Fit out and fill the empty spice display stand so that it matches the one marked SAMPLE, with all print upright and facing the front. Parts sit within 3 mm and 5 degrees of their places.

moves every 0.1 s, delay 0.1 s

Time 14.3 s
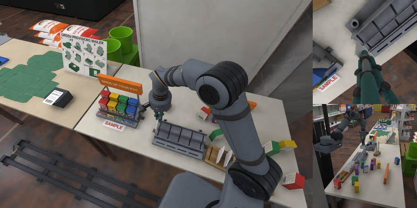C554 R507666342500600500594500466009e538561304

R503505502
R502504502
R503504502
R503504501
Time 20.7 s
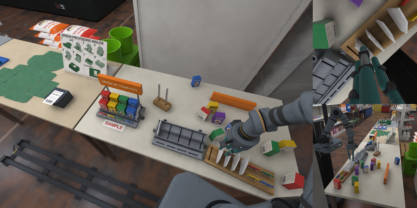C554 R589676302499600500587501451028e589551274

hold
hold
R499510501
R499519501
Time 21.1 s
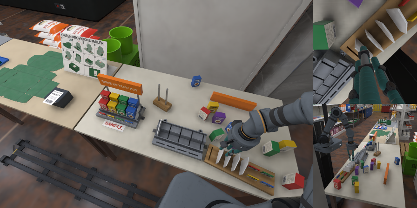C554 R589678302500600500587500451028e589552276

R499521501
R500517500500500500479
R500510500
R500504500
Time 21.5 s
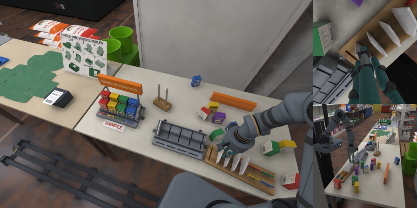C554 R588685302500600500587500451024e589556282

hold
hold
hold
hold
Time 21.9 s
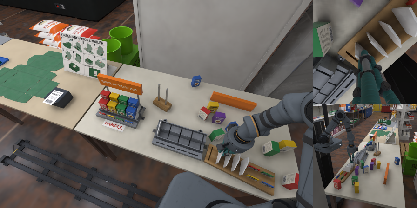C554 R588685302500600500587500451009e589557282

hold
hold
R500492500
R499483500
R496473502
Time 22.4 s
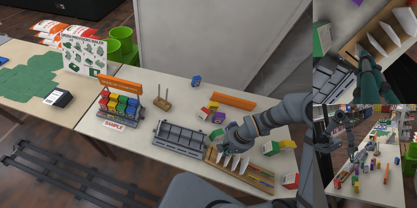C554 R588683302500600500587500451009e589554279

R491468505500499500500
R479470511500498500500
R467476517500498500500
R458481522499497499500
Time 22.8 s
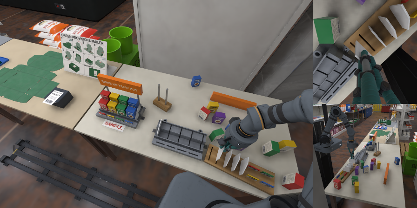C554 R582671306500600501588501453009e584548273

R453485524499497500500
R451490524500497500500
R452494524500497500500
R452497524500497501500
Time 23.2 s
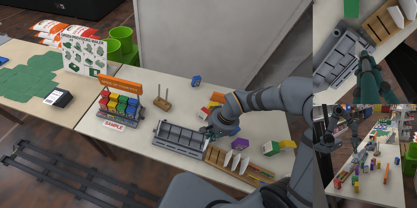C554 R563665316501600500590499457009e574548280

R451498525500497501500e475510519
R451497525500496500500
R452497524501496500500
R454498524501497501500
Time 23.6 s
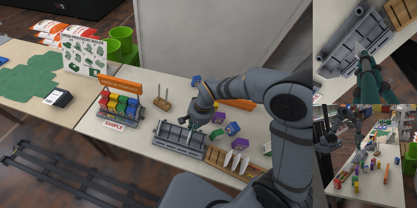C554 R542663327501600499592499461009e561553289

R458500521501497501500
R466505517
R475510512
R487512507500499501500
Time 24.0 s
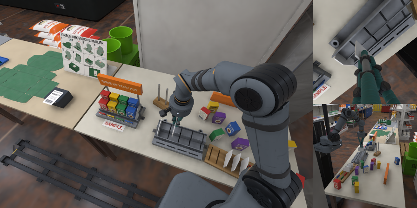C554 R526664335500600500593499464009e551557297

R495511503
R499506501
R500502500501500500500
hold
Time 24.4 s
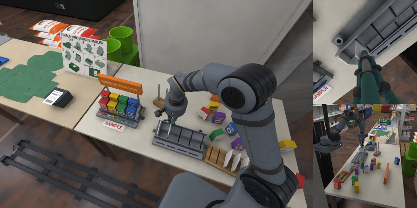C554 R523668337500600499594500465009e550559299

hold
hold
R500502501
R500504503
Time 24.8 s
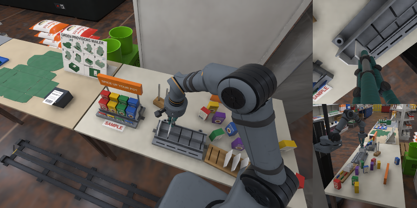C554 R523669337500600500594500465009e550559299

R500505503
R500505502
R500505501
R500505501
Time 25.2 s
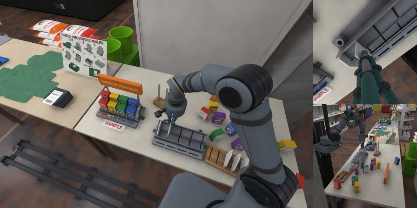C554 R523671338500600500594500465009e549561300

R500506500501500500500
R500506500
R500505499501499500500
R500505500
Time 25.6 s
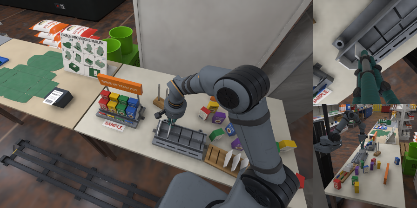C554 R523673338500600501594500465009e549562301

R500506500501500500500
R500506500
R500506500
R500506500
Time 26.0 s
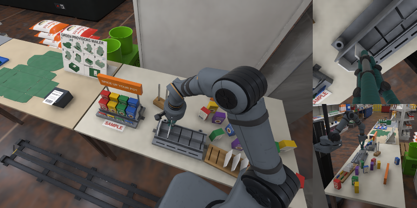C554 R523676338500600502594500465009e548563301

R500505500
R500505500501500500500
R500506500
R500506500
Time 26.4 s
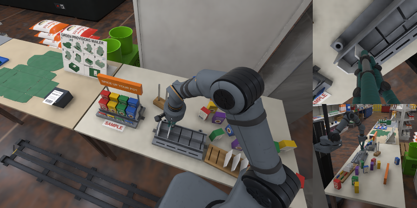C554 R523678338500600503594501465009e547564302

R500506500
R500506500499500500500
R500505500
R500505500
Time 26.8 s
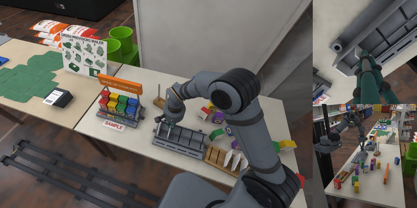C554 R523681338500600502594500465009e547565303

R500506500
R501506500499500501500
R500505500
R500504500
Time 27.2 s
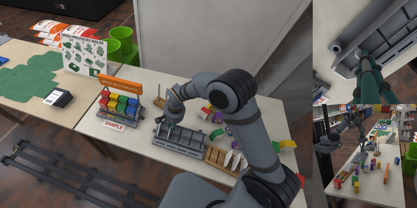C554 R523683338499600501594501465009e546567304

hold
hold
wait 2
R500500500500500500515
hold
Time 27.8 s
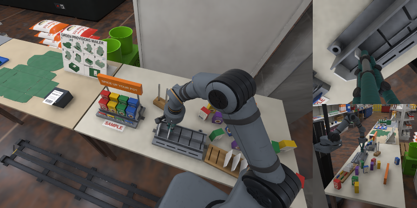C554 R523684338499600501594501465009e546567304

hold
hold
hold
hold
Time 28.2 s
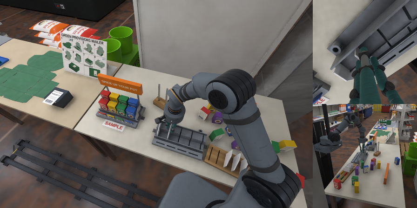C554 R523684338499600501594501465024e546567304

hold
hold
R500491500
R500483500
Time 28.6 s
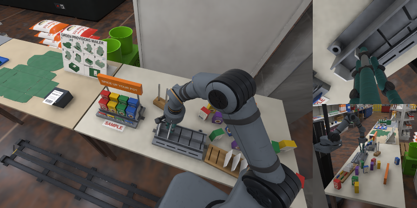C554 R523682338499600501594501465024e547566304

R501478500
R503478499500500499504
R507485497
R513493494499501500500
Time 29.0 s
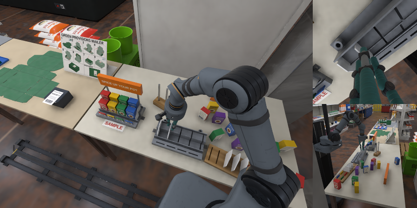C554 R525674337500600501594500465028e549561300

R525499487499502500500
R536500482500502500500
R545501477500502500500
R549501474499503500500
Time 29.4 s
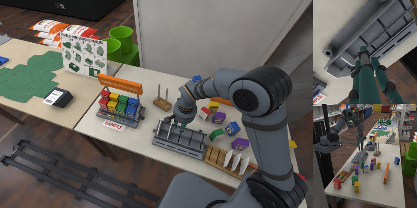C554 R539674330500600501593501463028e559557294

R551501473499504500500
R551501474499503500500
R551501474499503500500
R551501474499503499500
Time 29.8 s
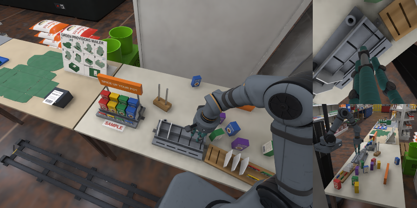C554 R560674318499600501591501458028e573553285

R551501474499503499500
R551501474500503499500
R550501474500503499500
R547501475499503499500
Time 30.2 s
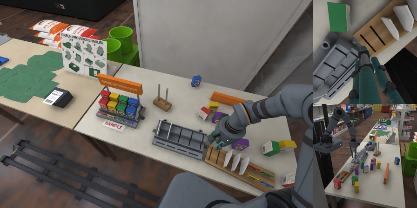C554 R582675306500600501589501454028e585550276

R540502479499503500500e524500482
R532503484
R523503488500501499500
R514504493499501499500
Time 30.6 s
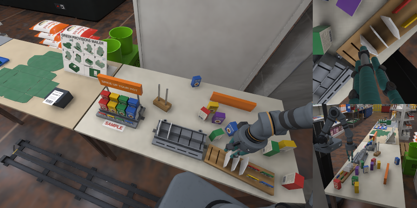C554 R596676299499600501588501452028e593551271

R506503497499501499500
hold
hold
hold
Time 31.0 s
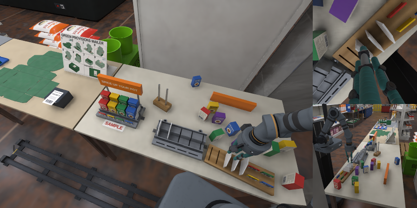C554 R597677297500600500587500451028e594551270

R499509500
R499517500
R499520499
R499517500500500500479
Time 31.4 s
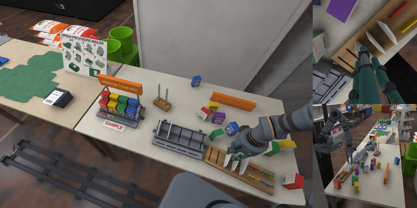C554 R597683297500600499587500451028e594555275

R500510500
R500503500
R500501500
hold
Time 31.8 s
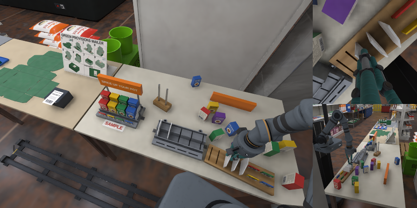C554 R597685297500600500587500451010e595557278

R500500500
hold
hold
hold
R500493500
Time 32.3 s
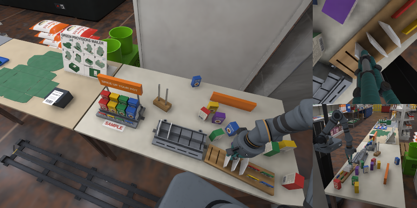C554 R597685297500600500587500451009e595557277

R500484500
R497475502
R492470504500499500500
R481474511500498500500
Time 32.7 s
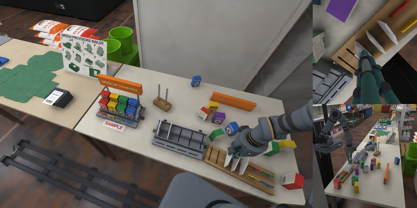C554 R596677298500600500587500451009e593550270

R471480517500498500500
R462485522500498500500
R457487524499497500500
R454488525500496500500
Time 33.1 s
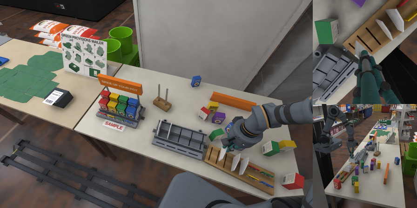C554 R583669305500600500589500454009e585548272

R454490525500497500500
R454492525500497501500
R454494526500496501500
R455496526500496501500
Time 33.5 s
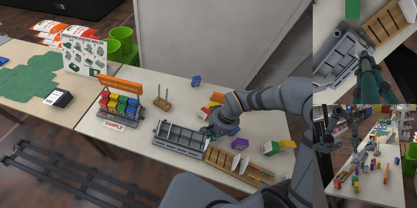C554 R564665317500600500591500459009e575549280

R455497525500497500500
R459497523501497500500
R464499520501497501500
R473505515
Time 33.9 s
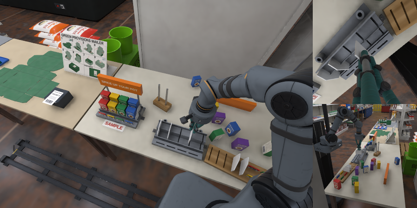C554 R546663327501600500593499464009e564552289

R481510511
R489512506501499500500
R496511502
R500506500
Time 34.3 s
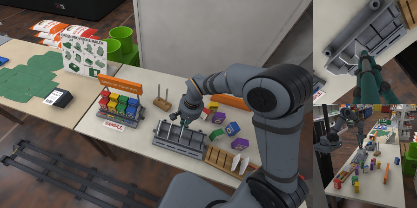C554 R538667331501600500594499465009e559555294

R501502500
R500500500500500501500
hold
hold
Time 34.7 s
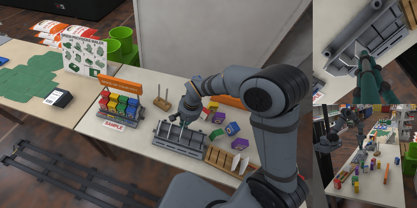C554 R538669332500600500594500465009e560555294

hold
R499501501
R499503501e501505499
R499505501e499507502
R500506501
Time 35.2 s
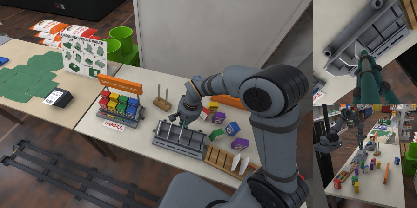C554 R538669332500600500594500465009e560557294

R500506501
R500506501
R500505500
R500505500
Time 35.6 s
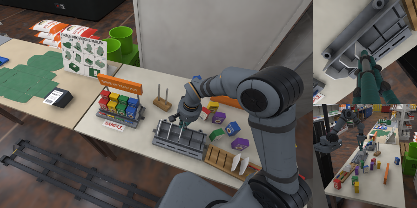C554 R538672332500600500594500465009e559558295

R500506500501500500500
R501506500
R501505500
R500505500
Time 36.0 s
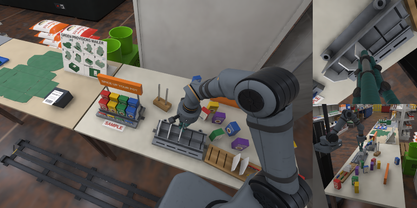C554 R538674332500600501594500465009e558559296

R500506500
R500506500501500500500
R500505500
R500505500
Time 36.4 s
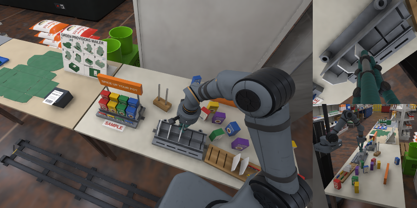C554 R538677332500600501594501465009e558560297

R500506500
R500506500
R500506500
R500506500
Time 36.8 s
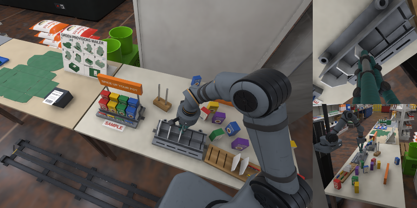C554 R538679332500600502594501465009e557561298

R500505500499500501500
R500505500
R500506500
R500506500
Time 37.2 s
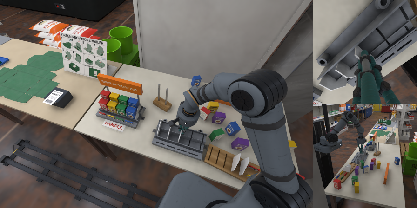C554 R538682332499600501594501465009e557563299

R500505500499500500500
R500504500
hold
hold
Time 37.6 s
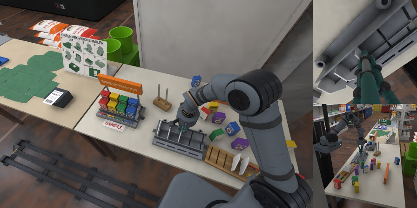C554 R538684332499600500594501465009e556564300

R500500500
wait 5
R500500500500500500515
hold
hold
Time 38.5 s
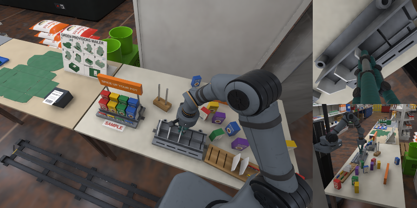C554 R538684332499600500594501465014e556564300

hold
hold
hold
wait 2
R500492500
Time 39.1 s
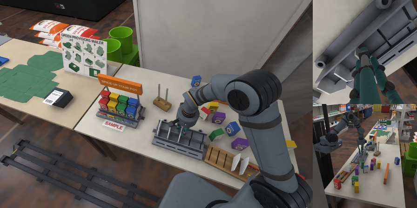C554 R538684332499600500594501465024e556564300

R500484500
R500479500
R502478499500500500504
R506485497
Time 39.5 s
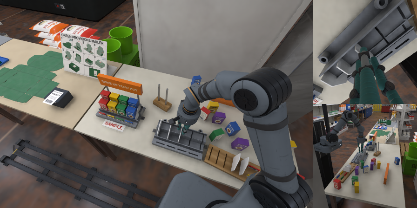C554 R539675332499600500594501465025e559559297

R511493494500501500500
R521499488
R531500483500502500500
R541501477500503499500
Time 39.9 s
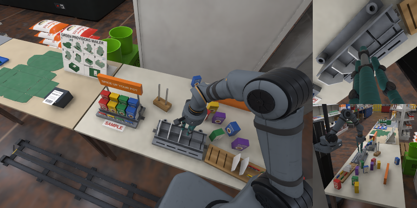C554 R547674327499600500593501464028e565556292

R546500474500503499500
R547501474499503500500
R547501474499503500500
R548501474499503499500
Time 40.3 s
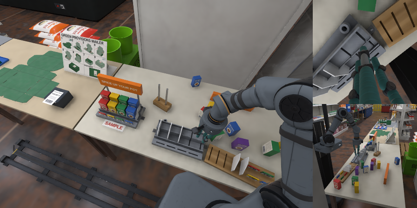C554 R567674316499600500591501460028e576552283

R548501473500503499500
R548501473500503500500
R548501474500504500500
R546501475499503499500
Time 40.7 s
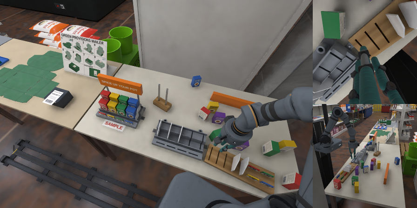C554 R587675304499600501589501455028e589550274

R543502476499503499500
R536502480
R529503483500502499500
R520503488
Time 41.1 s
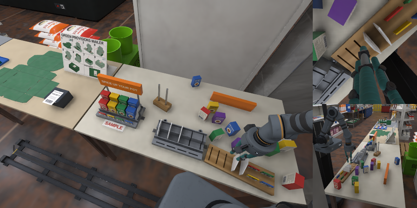C554 R603676294499600501588501452028e597550267

R513503493
R506502498
R502501500
hold
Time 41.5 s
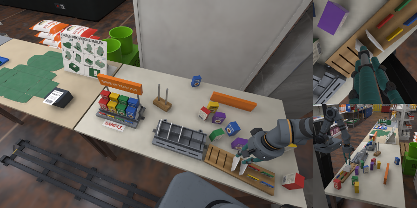C554 R606677292500600501588501452028e599550267

hold
R499509500500501500500e501508503
R499518500e502513506
R499521499e503515512
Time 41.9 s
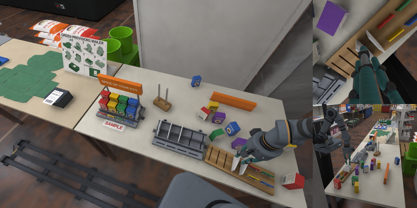C554 R606680293500600500587500451028e600553268

R499517500500500500479e502512511
R500510500
R500504500
hold
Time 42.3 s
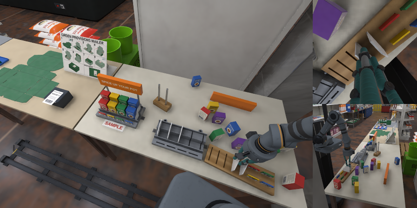C554 R606685292500600500587500451014e600557272

hold
hold
hold
hold
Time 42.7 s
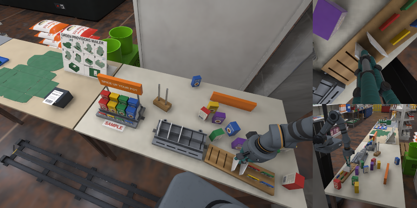C554 R606685292500600500587500451009e600557272

R500492500
R499483501
R496474502
R491470505500499500500
